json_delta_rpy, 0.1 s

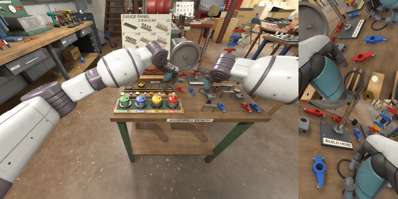R 793 -343 21, 1 0 -100, 86 -50 1, 6, tips 24 39 134, 26 77 135, 9 54 93. L 828 -127 47, 1 0 -100, -71 71 -1, 45, tips 21 -13 153, 21 -103 155, 9 -55 93. Base. Head 0 43. Camera 262 0 448, 73 0 -68, 0 -100 0

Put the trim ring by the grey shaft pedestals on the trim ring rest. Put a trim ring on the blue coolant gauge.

{"right": {"position": {"x": 0.1, "y": 1.0, "z": -3.6}, "rotation": {"roll": 0.0, "pitch": -0.1, "yaw": -1.3}}, "left": {"position": {"x": 0.6, "y": 0.5, "z": -4.7}}}
